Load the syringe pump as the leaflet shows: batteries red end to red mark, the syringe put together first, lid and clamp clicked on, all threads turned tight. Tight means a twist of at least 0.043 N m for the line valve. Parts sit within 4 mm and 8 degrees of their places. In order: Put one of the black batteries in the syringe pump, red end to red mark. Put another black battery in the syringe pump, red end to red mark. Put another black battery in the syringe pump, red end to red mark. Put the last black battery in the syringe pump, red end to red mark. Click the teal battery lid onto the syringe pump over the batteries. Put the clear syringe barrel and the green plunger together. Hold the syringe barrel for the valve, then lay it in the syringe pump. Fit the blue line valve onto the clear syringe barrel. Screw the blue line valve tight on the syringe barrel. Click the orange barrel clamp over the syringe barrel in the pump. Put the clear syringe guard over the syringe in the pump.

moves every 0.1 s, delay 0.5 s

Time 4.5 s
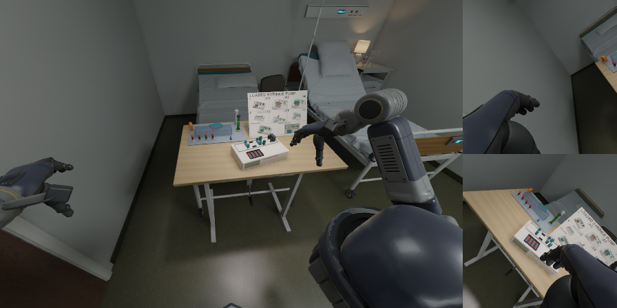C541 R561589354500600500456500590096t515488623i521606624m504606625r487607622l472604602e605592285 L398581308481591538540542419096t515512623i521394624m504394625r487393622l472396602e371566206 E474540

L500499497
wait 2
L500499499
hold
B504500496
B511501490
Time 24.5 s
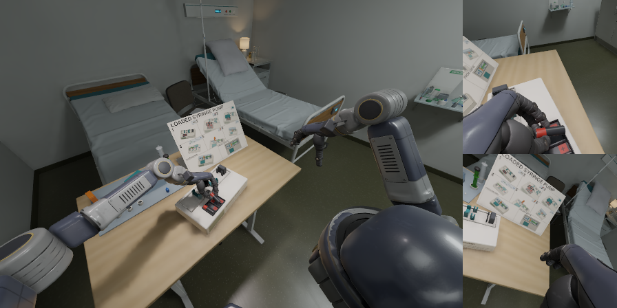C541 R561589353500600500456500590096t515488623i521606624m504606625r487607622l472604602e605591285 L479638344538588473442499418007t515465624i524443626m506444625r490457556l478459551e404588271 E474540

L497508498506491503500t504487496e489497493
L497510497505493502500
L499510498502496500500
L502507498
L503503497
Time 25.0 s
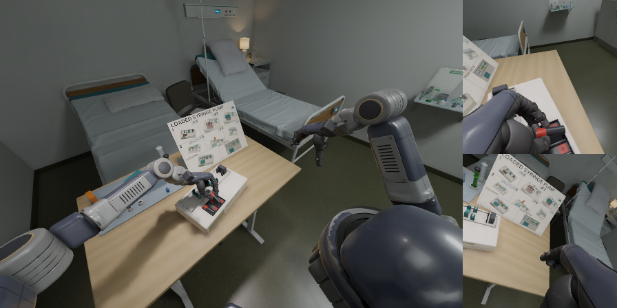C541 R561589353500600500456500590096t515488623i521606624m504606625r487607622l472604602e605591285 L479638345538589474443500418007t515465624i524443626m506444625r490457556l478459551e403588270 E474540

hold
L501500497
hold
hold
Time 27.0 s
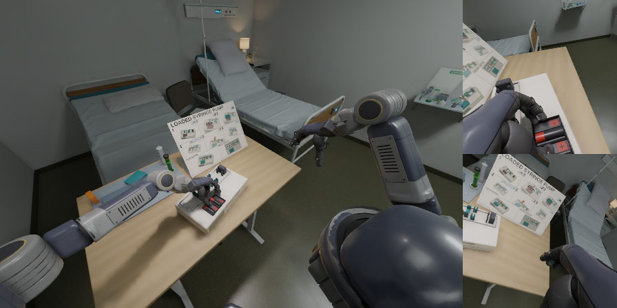C541 R561589353500600500456500590096t515488623i521606624m504606625r487607622l472604602e605592285 L479643344538591482451503413038t515479624i524427626m506426625r490458564l478460557e401589268 E474540

L489477497502495499500
L471477494502487496500e473489479
L454483490503479493500m500501499e463492464
L446487488503475492500e462496454
L445489487503474491500e468498452
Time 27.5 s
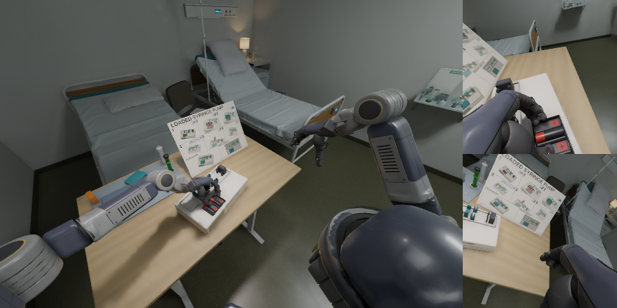C541 R561589353500600500456500590096t515488623i521606624m504606625r487607622l472604602e605592285 L479641344538591483452504412038t515480624i524427626m507427626r490460566l479460559e399588268 E474540

L447491488504474491500
L448495488503475492500
L448498488503475492500
L448500488503474491500
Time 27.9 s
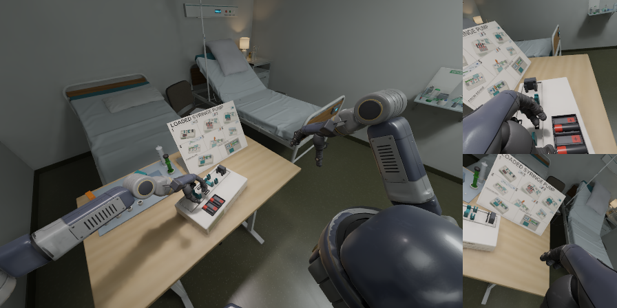C541 R561589353500600500456500590096t515488623i521606624m504606625r487607622l472604602e605591285 L462633341548588499478510403037t516480624i524427626m507428625r490460566l479460559e385584253 E474540

L448501488503474491500
L448502488503474492500
L448502489504474492500e524538463
L449502489504474492500e527535469
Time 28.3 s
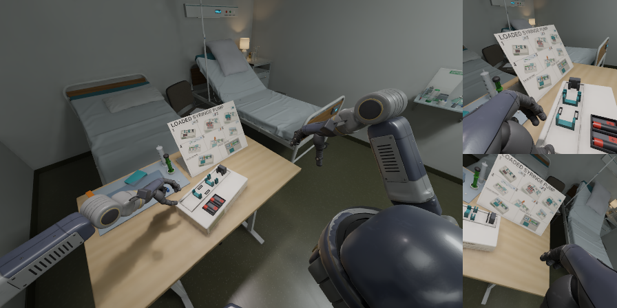C541 R561589353500600500456500590096t515488623i521606624m504606625r487607622l472604602e605591285 L439630338554581524518516403037t516480624i524427626m507428625r490460566l479460559e377589231 E474540

L449505489503475492500
L449507489503475492500
L449511489503474492500
L450514490503474492500
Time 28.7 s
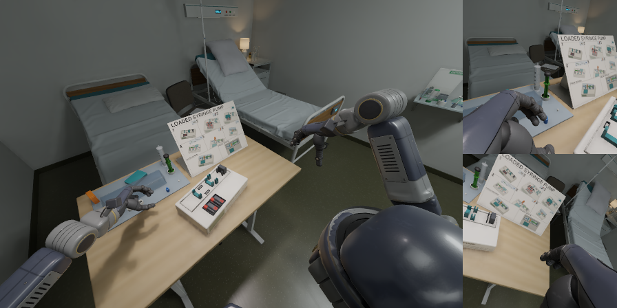C541 R561589354500600500456500590096t515488623i521606624m504606625r487607622l472604602e605591286 L416631334550571549556516419037t516480624i524427626m507428625r490460566l479460559e385607212 E474540

L451517490503474492500e535524504
L454518490503476493500e529518508
L464515492503481495500e522513509
L476510495502487496500
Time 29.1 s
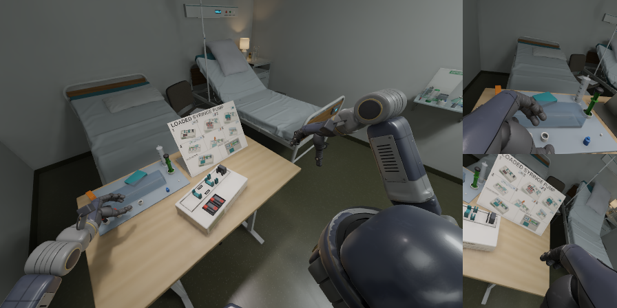C541 R561589354500600500456500590096t515488623i521606624m504606625r487607622l472604602e605591286 L390634330533562571587509452037t515480624i524427626m507428625r490460566l479460559e400622204 E474540

L488504497
hold
hold
hold
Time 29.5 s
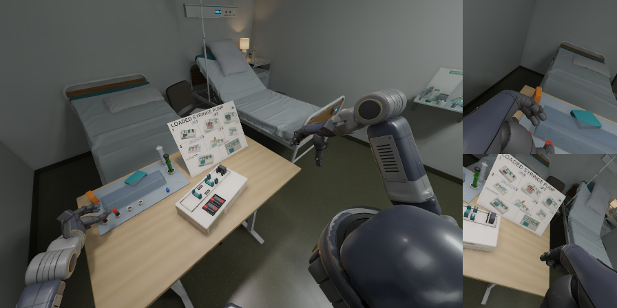C541 R561589354500600500456500590096t515488623i521606624m504606625r487607622l472604602e605591286 L373641327516557581598502479037t516479624i524427626m507428625r490460566l479460559e412630206 E474540

hold
L501511499500499500500t499496500i499505500m500504500
L502522499t499495500i499506500m500505500
L501524499t500495500i500506500
L500519499t500496500i500506500m500505500
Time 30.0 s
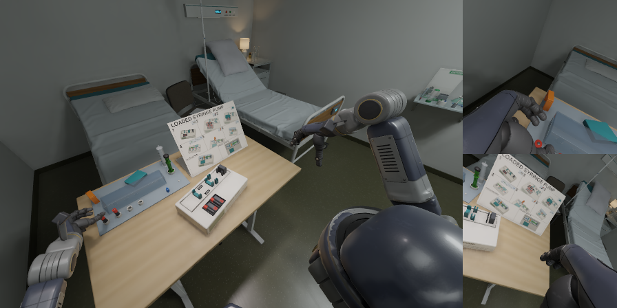C541 R561589354500600500456500590096t515488623i521606624m504606625r487607622l472604602e605591285 L370642326513556582599500484037t516479624i524427626m507428625r490460566l479460559e414631207 E474540

L500510499t500496500i500506500m500505500
L500503499t500496500i500506500m500505500
Lt500496500i500506500m500505500
Lt500496500i500506500m500505500
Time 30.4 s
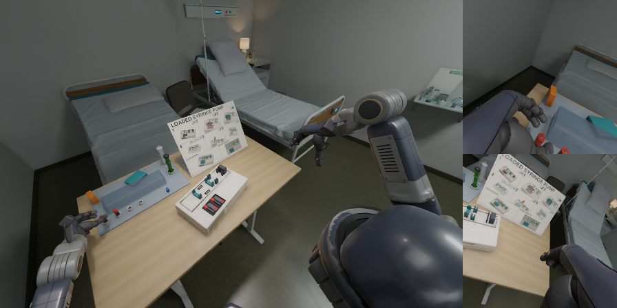C541 R561589354500600500456500590096t515488623i521606624m504606625r487607622l472604602e605591285 L370649326512556582599500485028t515475624i524433626m507432625r490460566l479460559e417632207 E474540

Lt500495500i500506500m500505500
Lt500495500i500507500m500505500
Lt500500499i500502499m500505500
Lt500495498i499504498m499502499
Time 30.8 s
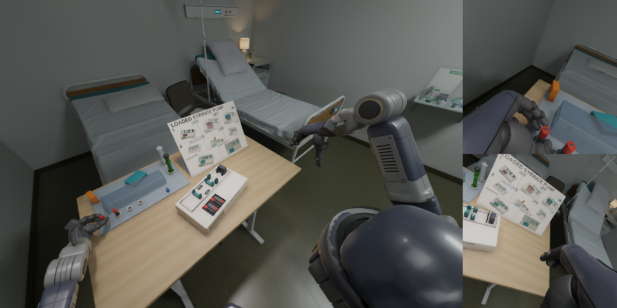C541 R561589354500600500456500590096t515488623i521606624m504606625r487607622l472604602e605591285 L370652327512556582599500485015t515470624i524441626m507439625r490460566l479460559e419633208 E474540

Lt501488497i498505498m499502498r500500497l500500498
Lt502484496i498506498m499504497
Lr500500497l501500497
L500498499i499509497m500507497r500500497
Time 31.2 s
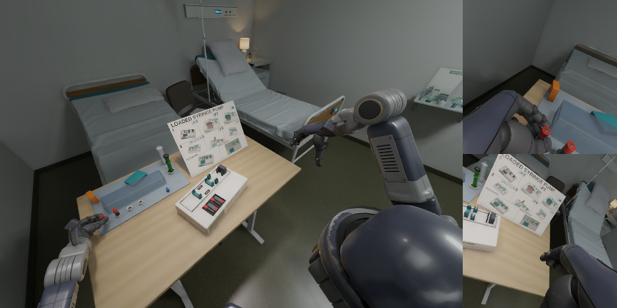C541 R561589354500600500456500590096t515488623i521606624m504606625r487607622l472604602e605591285 L370652327512556582599500485010t515469625i524445627m507443626r490460566l479460559e419633208 E474540

L500488499t501487496r500500497l501499498
L502477499500500501500i498508497r500500497l500500498e490496499
L509468500499504504500e486494497
L519464501497509507500r500499497l500500498e483492496
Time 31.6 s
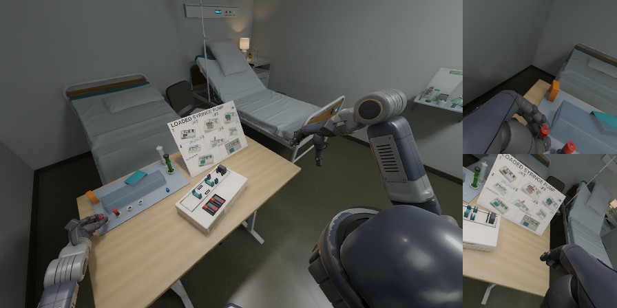C541 R561589354500600500456500590096t515488623i521606624m504606625r487607622l472604602e605591285 L370652327512556582599500485008t515467624i523445626m506443625r490460563l479460557e419633208 E474540

L532462503495515511500e478489496
L542462504494519514500e473485497
L545467505493521516500m500506498r500499498l500499498e470482500
L546474505493521516500e469479505
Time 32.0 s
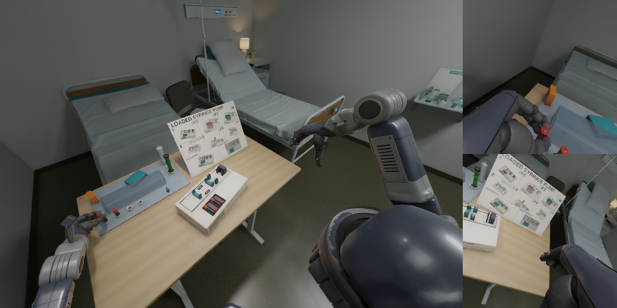C541 R561589354500600500456500590096t515488623i521606624m504606625r487607622l472604602e605591285 L373641327513557581598504481007t515467624i524446626m506443625r490460560l479460554e415631207 E474540

L546483505493521516500
L546489505493521516500m499506497r499499499l500499499
L546494505493521516500e474478517
L547496505493521516500e475476522
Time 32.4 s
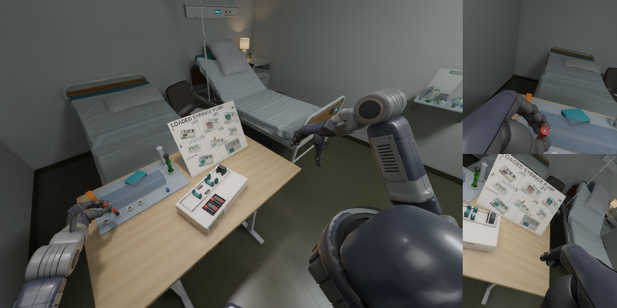C541 R561589354500600500456500590096t515488623i521606624m504606625r487607622l472604602e605591286 L389628328520567571589519458008t515467624i524446626m506443625r490459558l479460552e405626206 E474540

L546497505493521516500e477475528
L547497505493521516500e480474533
L547497505493521516500e484472538
L547497505493521515500e489470543
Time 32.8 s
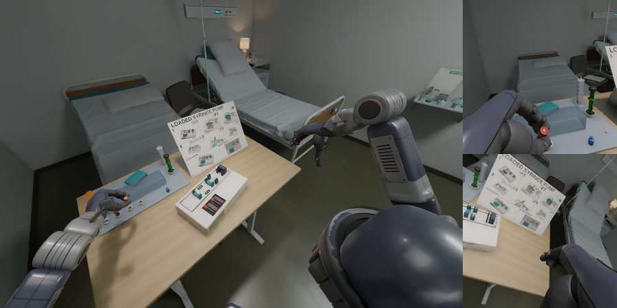C541 R561589354500600500456500590096t515488623i521606624m504606625r487607622l472604602e605592285 L409623331522580556564532430007t515467624i524446626m506443625r490458556l478458551e393617211 E474540

L547498505493521515500e494469546
L547498505493521516500e499468549
L547500505494521516500e506468550
L548503504494521516500
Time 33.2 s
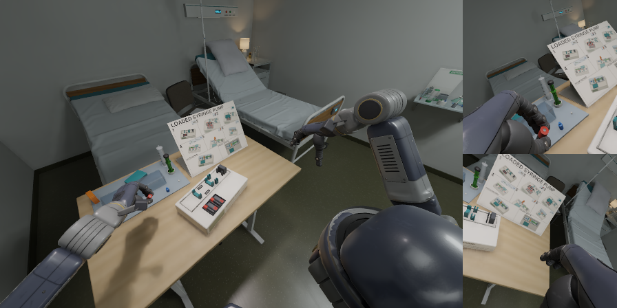C541 R561589354500600500456500590096t515488623i521606624m504606625r487607622l472604602e605591285 L430623333516590541530535411007t515467624i524446626m506443625r490458556l478458551e385605225 E474540

L548509504493521516500
L548515504493520515500
L547522504493520515500e532484542
L544525503494519515500e535486538
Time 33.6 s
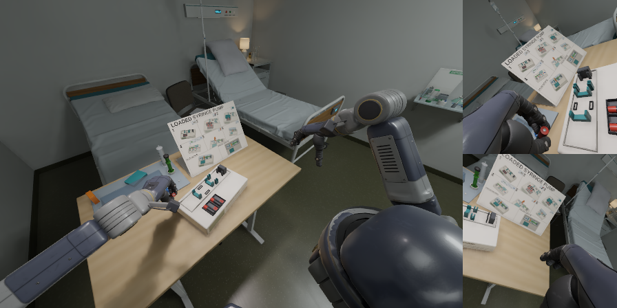C541 R561589354500600500456500590096t515488623i521606624m504606625r487607622l472604602e605591285 L450623335504596527493527404007t515467624i524446626m506443625r490458556l478458551e384591246 E474540

L534520502496515512500e531491528
L523514501497511507500
R499499498 L511507500498506503500
hold
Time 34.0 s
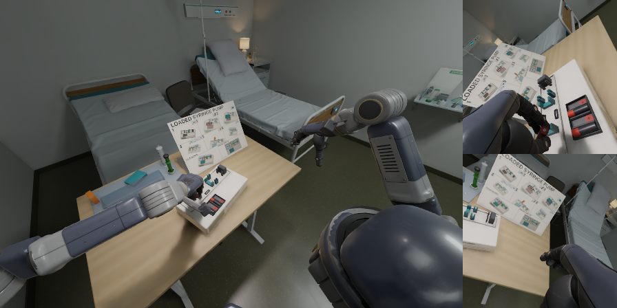C541 R561589353500600500456500590096t515488623i521606624m504606625r487607622l472604602e605591285 L470630337488598517458511410007t515467624i524446626m506443625r490458556l478458551e396582267 E474540

hold
hold
L499504497498499496500
L499508496496499493500
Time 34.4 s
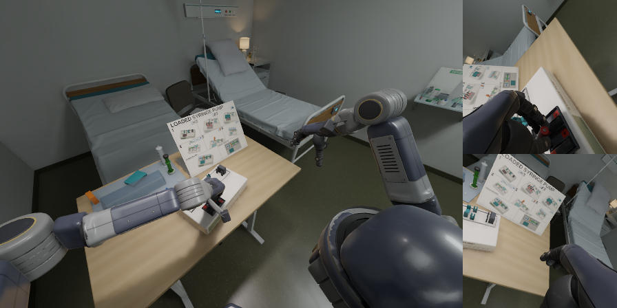C541 R561589353500600500456500590096t515488623i521606624m504606625r487607622l472604602e604592285 L481637338478596515443499418007t515467624i524446626m506443625r490458556l478458551e406580275 E474540

L499510496
L499509498499500498500
L498506500
L497502501
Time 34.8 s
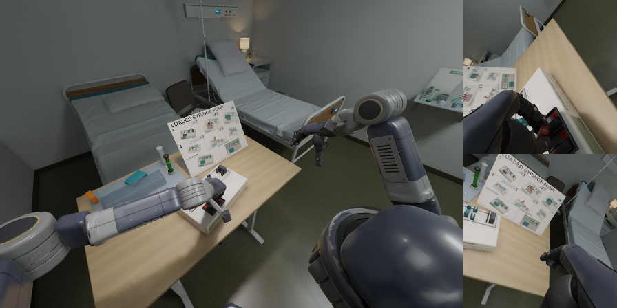C541 R561589353500600500456500590096t515488623i521606624m504606625r487607622l472604602e605592285 L481637337480597514443500418007t515467624i524446626m506443625r490458556l478458551e405581275 E474540

L497500500
hold
hold
hold
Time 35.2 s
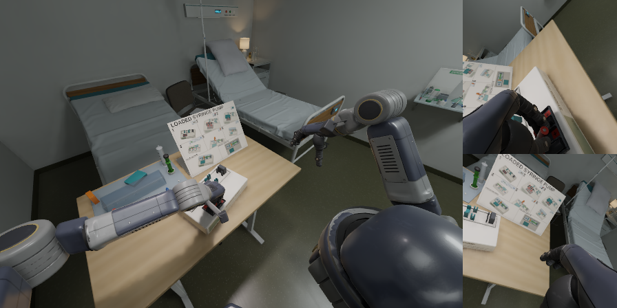C541 R561589353500600500456500590096t515488623i521606624m504606625r487607622l472604602e605592285 L481641337484598511443500418007t515467624i524446626m506443625r490458556l478458551e404584273 E474540

hold
Lt501493498i499504499m500503499
Lt499500500i500501500m500501500
Lt500502500i500499500m500499500
Lt500502500i500497500m500497500
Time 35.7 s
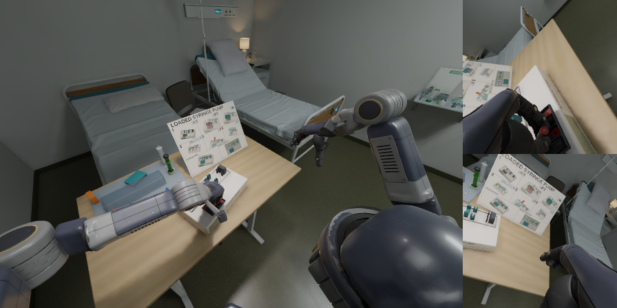C541 R561589353500600500456500590096t515488623i521606624m504606625r487607622l472604602e605592285 L480642337484598511443500418007t515467624i524446626m506443625r490458556l478458551e404584273 E474540

Lt500503500i500496500m500496500
Lt500507500i500488500m500492500r500501502l500501501
Lt500515500i500484500m500488500r500502506l501502505
Lt501516499i500487499m500490500r500501505l500501504
Lt501508500i500487500l501502504
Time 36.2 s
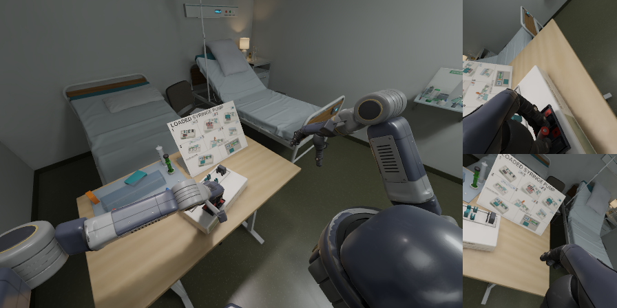C541 R561589353500600500456500590096t515488623i521606624m504606625r487607622l472604602e604592285 L480641337484598511443500418012t515469625i524444626m506441625r490458556l478458551e404584273 E474540

Lt500498500i500490500r500500502l501501504
Lt500495500i500497500r500500502l501501504
Li500502500r500500502
Lt500498500r500500502
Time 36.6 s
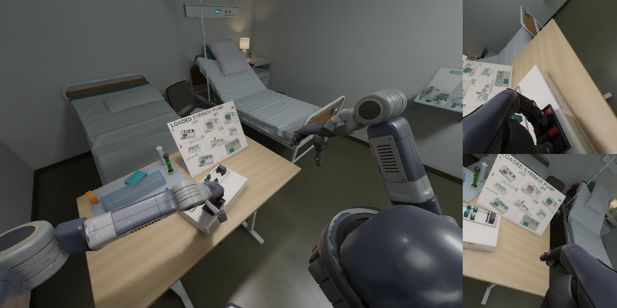C541 R561589354500600500456500590096t515488623i521606624m504606625r487607622l472604602e605592285 L480641337484598511443500418035t515482624i523434625m506429625r490460561l478460554e404584273 E474540

Lr500500502l500500501
Lr500500502
hold
L498493499501499500500
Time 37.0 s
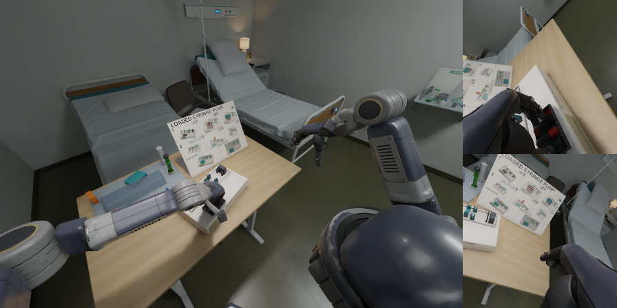C541 R561589353500600500456500590096t515488623i521606624m504606625r487607622l472604602e605592285 L480642337484598511443500418039t515480624i523425625m506428625r490459563l479461559e404584273 E474540

L496482499501498499500
L487480498503492496500e488495493
L475491496507484493500e480509481
L466499496510480490500e477522471
L464502496510478489500e480530466
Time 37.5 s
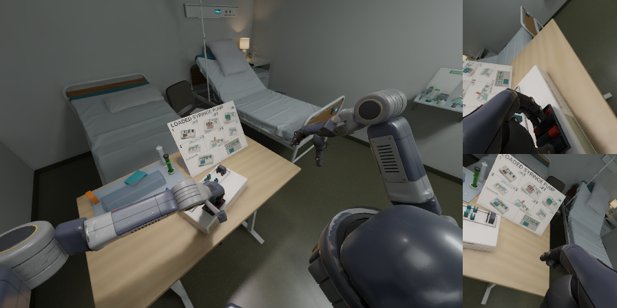C541 R561589353500600500456500590096t515488623i521606624m504606625r487607622l472604602e605592285 L480641337484598511443500418037t515479624i523427625m506428625r490460566l479461560e404584273 E474540

L465502496510478489500e485532465
L466502496511478489500e491533464
L466502496511478489500e495533463
L466502496511477489500e501533464
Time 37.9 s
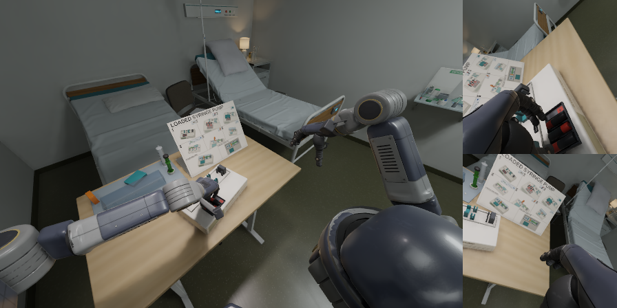C541 R561589353500600500456500590096t515488623i521606624m504606625r487607622l472604602e604591285 L473636337489598516458510410037t515479624i523427625m506428625r490459566l479461560e396587265 E474540

L466502496510477490500
L466502496510478490500
L465503497511478490500
L466503497511478489500
